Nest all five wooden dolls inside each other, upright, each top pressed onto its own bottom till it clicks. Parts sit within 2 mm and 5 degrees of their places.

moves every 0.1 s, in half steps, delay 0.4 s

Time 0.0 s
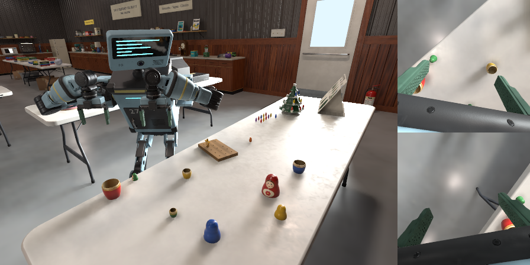C523 R373594506500600500600500495110e307573527 L450591488501600500600499494110e514570516

hold
B500500503
B500500512
B499500524
B499499536
B499499547
B499499556
B499500564
B499500570
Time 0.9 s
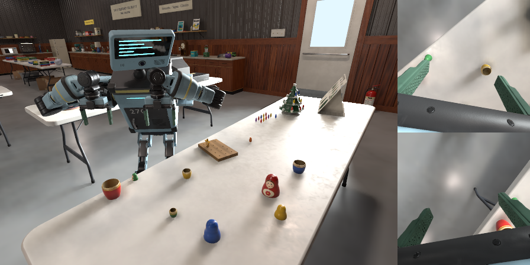C523 R380594504500600500600500502110e312573520 L459591491501600500600499501110e520570523

B499499574
B498499575
B498499576
B498499574
B499499571
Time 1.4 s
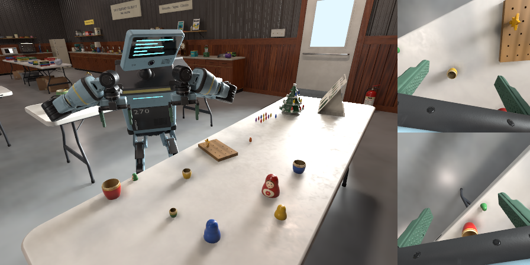C523 R408594499500600500596500526110e338573498 L487591506501600500597499526110e539570552

B499499564
B499499557
B499499548
B499500538
B500500527
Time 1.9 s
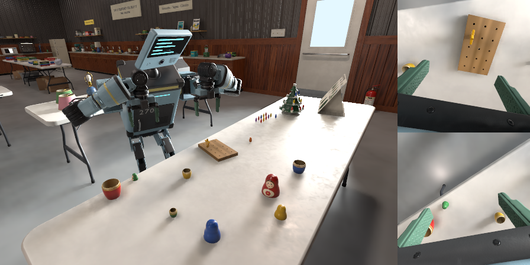C523 R442594503500600500584500554110e372573482 L515591533501600500585499553110e551570589

B500500515
hold
hold
R488508486e477494498 L518508506e507494515 B500500500
R477516471500500500460e452486495 L542518511500500500460e513490537
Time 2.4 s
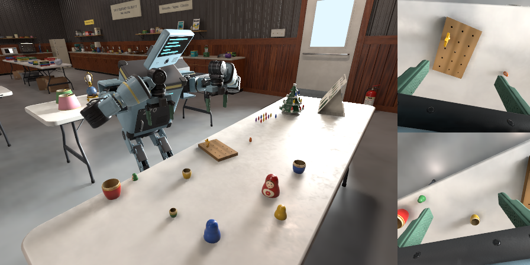C523 R454594507500600500578500562110e390573478 L523591544500600500579499562110e553570607

R465524457500500500460e432484495 L561528518500500500460e518482557
R456532445500500500460e420484498 L573536521500500500460e516472563
R449542438500500500460e410482504 L587542524498500499460e517480565
R445546433500500500465e412488508 L593550526498500499461e514498559
R445550433 L593556526
